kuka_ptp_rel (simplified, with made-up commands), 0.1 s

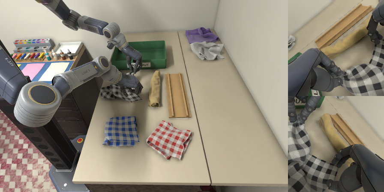R joints 25 53 -108 84 17 -51 69, 474 11 40, 0 3 -100, 93 36 1, 37, tips 15 21 125, 24 73 126, 6 73 125, -10 41 66, -22 40 59. L joints 71 38 -101 94 30 -50 25, 479 173 57, -4 -13 -99, -98 18 2, 1, tips 14 -35 126, 24 -50 125, 5 -52 126, -10 -43 56, -22 -42 51. Torso joints 807. Base. Camera 602 -631 641, -8 71 -70, 100 4 -7

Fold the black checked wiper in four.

R: PTP_REL {A1 -0.29, A2 -0.20, A3 0.18, A4 -0.78, A5 -0.02, A6 0.31, A7 0.05}
R: GRIP(37.1)
L: GRIP(0.0)
